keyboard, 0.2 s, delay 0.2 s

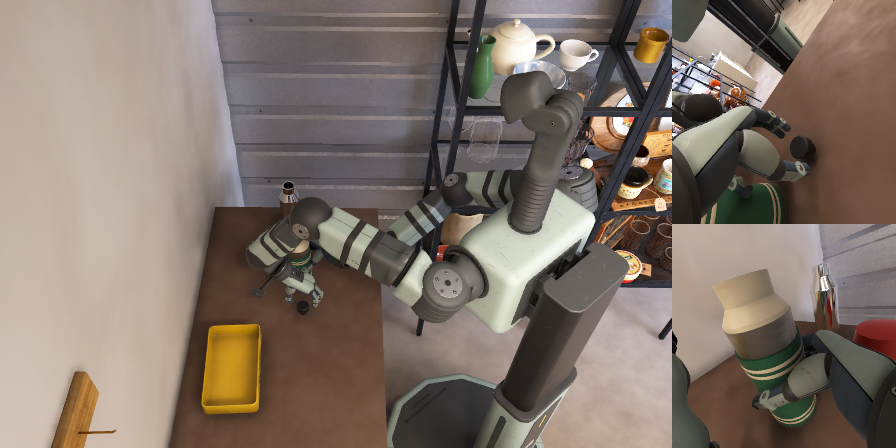R -108 1351 1039, -86 41 -32, -35 -1 94, 68, tips 13 -2 105, 18 82 106, 4 75 107, -11 76 103. L -88 1379 928, 0 100 1, -99 0 11, 49, tips 12 -8 105, 20 -70 106, 5 -69 106, -9 -34 52. Base. Camera 1425, 0 76 66, 100 0 0

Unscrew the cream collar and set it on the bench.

R> x15 L> a1 r43 w8 e9 z29 thumb 0 4 0 index 0 -4 0 middle 0 -4 0
